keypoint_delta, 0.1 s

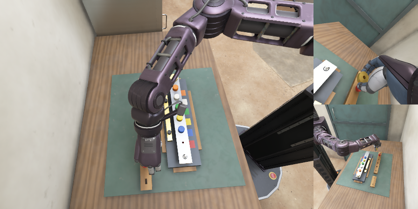R -20 473 76, 0 100 0, -3 0 -100, 24, tips 13 19 105, 20 56 105, 6 56 106, -8 35 48, -18 34 43. Base. Camera 599, -3 89 46, 100 3 0

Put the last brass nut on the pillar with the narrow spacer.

R544501506496501484507501514t501512497i499495499m500494498r500500500l500500500 B500500500
